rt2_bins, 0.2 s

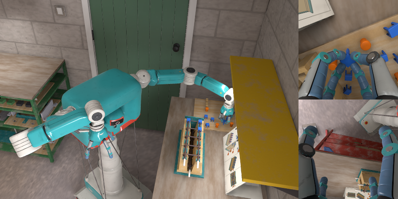R 322 -267 369, 0 1 -100, 0 100 1, 126, tips 0 -73 123, 72 0 123, 0 72 123, -72 0 123. L 508 583 81, 0 1 -100, -56 -83 -1, 17, tips 0 14 123, 15 0 123, 0 -16 123, -15 0 123. Base. Camera 1027 -716 1287, -53 58 -62, 73 69 1

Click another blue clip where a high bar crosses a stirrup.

0 128 128 128 128 128 128 0 128 128 128 128 128 128 128 128 128 128 128 128 125 117 137 129 126 157 252 128 128 128 128 128 128 128 128 128 128 128 128 128 128 128
